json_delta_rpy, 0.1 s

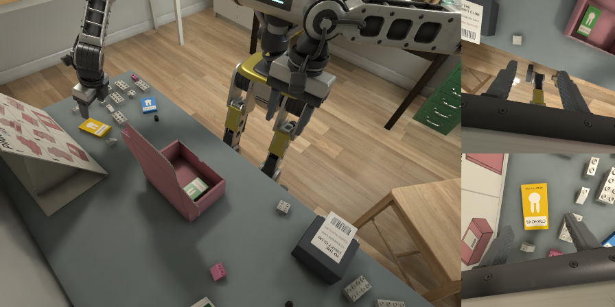R 494 -392 114, 10 -34 -94, -94 -34 2, 76. L 371 208 321, 15 0 -99, 0 -100 0, 60. Base. Camera 764 325 699, -52 -33 -79, -58 81 5

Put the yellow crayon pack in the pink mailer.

{"right": {"position": {"x": 5.7, "y": -8.4, "z": -9.8}, "rotation": {"roll": -0.2, "pitch": -0.9, "yaw": -3.7}}, "left": {"position": {"x": -0.3, "y": 0.6, "z": 0.3}}}
